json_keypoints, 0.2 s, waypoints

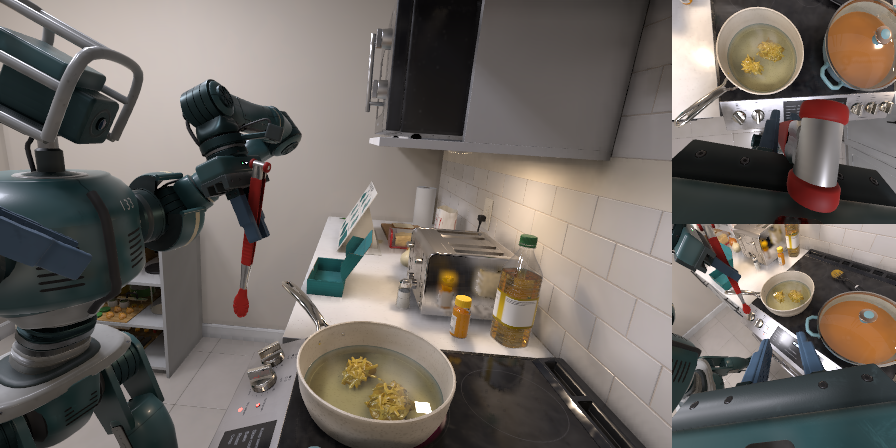R 401 -213 369, 30 73 -61, 93 -37 1, 36. L 392 71 318, 43 1 -90, 4 -100 1, 13. Base. Camera 691 -378 470, -34 91 -24, 93 36 6
{"right": {"points": [365.5, -301.1, 442.7, 375.7, -203.0, 368.8, 427.3, -223.7, 369.4]}, "left": {"points": [340.8, 70.3, 426.4, 392.9, 54.8, 318.1, 391.7, 88.1, 317.9]}, "base": [0.0, 0.0, 0.000]}

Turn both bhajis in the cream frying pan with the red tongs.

{"right": {"points": [365.4, -301.1, 442.7, 375.6, -203.1, 368.8, 427.2, -223.8, 369.4]}, "left": {"points": [341.0, 70.5, 427.0, 392.9, 57.5, 318.6, 391.9, 85.9, 318.5]}, "base": [0.0, 0.1, 0.000]}
